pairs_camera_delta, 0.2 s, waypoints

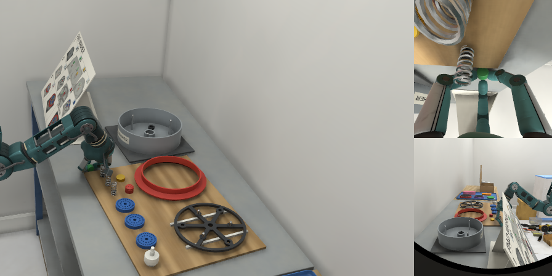R -379 82 1639, -41 49 77, -91 -27 -31, 14, tips 0 -20 152, 16 9 152, -6 4 147. Base. Camera 945, 13 -86 -49

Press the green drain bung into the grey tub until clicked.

position x=+0 y=-1 z=+0 grip=-14 thumb thumb_x=+0 thumb_y=+7 thumb_z=-3 index index_x=-9 index_y=-5 index_z=-5 middle middle_x=+0 middle_y=+0 middle_z=+0
